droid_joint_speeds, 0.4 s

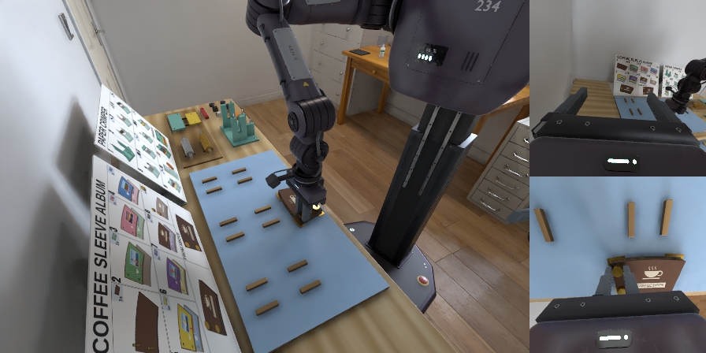R joints 95 23 -125 99 -57 -1 -2, 436 -102 45, 0 0 -100, -23 -97 0, 20. L joints -29 6 51 131 -68 13 -140, 402 295 270, 86 -51 -7, -49 -86 14, 110. Torso joints 774. Base. Camera 803 205 571, -47 -60 -64, -77 64 -3

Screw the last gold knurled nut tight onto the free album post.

[-0.19, 0.11, 0.25, -0.04, -0.19, -0.13, 1.19, 1.00, 0.00, 0.00, 0.00, 0.00, 0.00, 0.00, 0.00, 0.00, 0.000, 0.000, 0.000, 0.000]
